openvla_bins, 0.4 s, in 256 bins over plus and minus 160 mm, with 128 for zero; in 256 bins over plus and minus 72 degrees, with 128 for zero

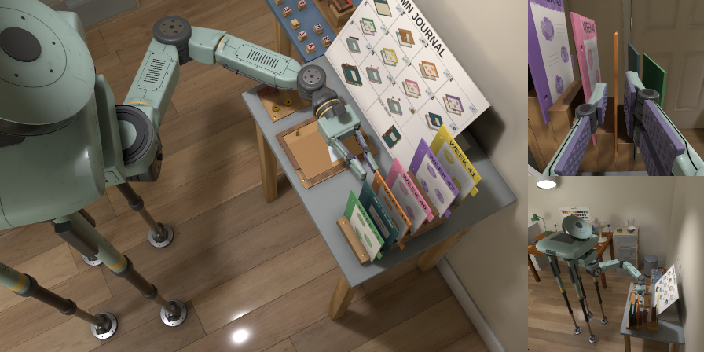R 227 -18 1338, 46 81 -35, -88 46 -10, 18. Base. Camera 2198, -3 -37 -93

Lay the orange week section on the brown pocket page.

138 148 128 129 128 129 38 128 128 128
